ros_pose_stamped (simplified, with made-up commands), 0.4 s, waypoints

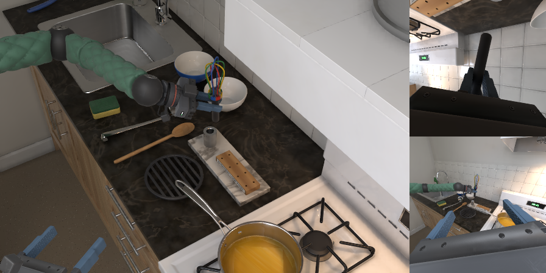R 650 -322 401, 48 87 -10, 85 -44 28, 110. L 949 252 210, 94 5 -33, 2 98 22, 21. Camera 872 -853 1192, 3 70 -71, 100 -4 -1
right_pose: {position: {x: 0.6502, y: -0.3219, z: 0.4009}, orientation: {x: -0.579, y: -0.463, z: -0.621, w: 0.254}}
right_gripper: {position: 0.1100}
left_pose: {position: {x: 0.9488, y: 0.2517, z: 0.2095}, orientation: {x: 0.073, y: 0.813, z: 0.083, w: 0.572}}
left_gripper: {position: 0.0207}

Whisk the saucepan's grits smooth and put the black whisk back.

right_pose: {position: {x: 0.6499, y: -0.3216, z: 0.4010}, orientation: {x: -0.579, y: -0.463, z: -0.621, w: 0.254}}
left_pose: {position: {x: 0.9366, y: 0.2904, z: 0.1703}, orientation: {x: -0.036, y: 0.824, z: 0.027, w: 0.565}}
left_gripper: {position: 0.0000}
